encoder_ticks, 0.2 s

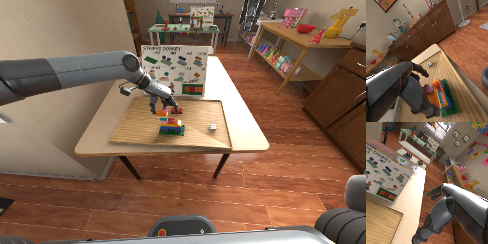R joints 109 65 -66 62 -102 95 -145, 644 -242 1152, 0 0 -100, 95 -30 0, 96, tips 17 -13 122, 29 106 123, 6 107 125, -18 107 121. L joints 92 68 -81 109 126 -52 -36, 535 55 868, 0 -4 -100, -7 100 -4, 54, tips 17 2 123, 28 -94 125, 6 -44 75, -13 -40 66. Torso joints 469. Base. Camera 130 -4 1224, 68 -3 -73, -5 -100 0
3286,2792,1301,2753,890,3126,402,96,17,-13,122,29,106,123,6,107,125,-18,107,121,3093,2825,1128,3283,3482,1461,1634,54,17,2,123,28,-94,125,6,-44,75,-13,-40,66,469,0,0,2048

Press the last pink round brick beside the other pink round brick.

3286,2792,1301,2754,891,3126,402,96,17,-13,122,29,106,124,6,107,125,-18,107,121,3100,2828,1137,3282,3488,1449,1639,55,17,2,123,28,-94,125,6,-44,75,-13,-40,66,469,0,0,2048
